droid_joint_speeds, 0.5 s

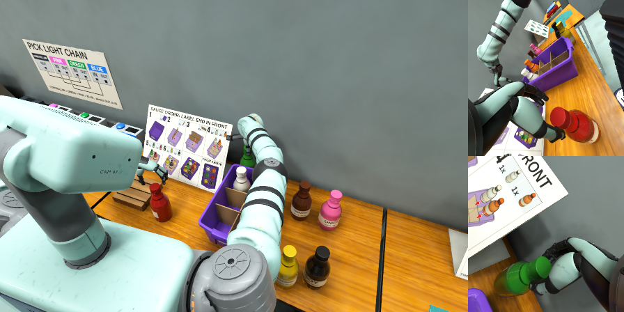R joints 81 18 -72 34 85 -56 40, 688 -73 162, 0 -1 -100, 98 21 0, 44, tips 13 11 105, 18 68 106, 4 67 105. L joints 67 81 -74 123 110 -46 -5, 386 188 193, 0 -1 -100, -38 93 -1, 58, tips 12 -4 105, 17 -75 106, 3 -74 105. Torso joints 387. Base. Camera -141 -296 854, 72 25 -65, 30 -95 -3

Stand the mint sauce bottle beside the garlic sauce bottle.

[-0.01, 0.01, 0.01, 0.01, 0.01, 0.02, -0.03, 0.65, 0.000, 0.013, 0.000, 0.000, -0.016, 0.000, 0.000, -0.015, 0.000, 0.00, 0.00, 0.00, 0.00, 0.00, 0.00, 0.00, 0.28, 0.000, 0.000, 0.000, 0.000, 0.000, 0.000, 0.000, 0.000, 0.000, 0.000, 0.000, 0.000, 0.000]
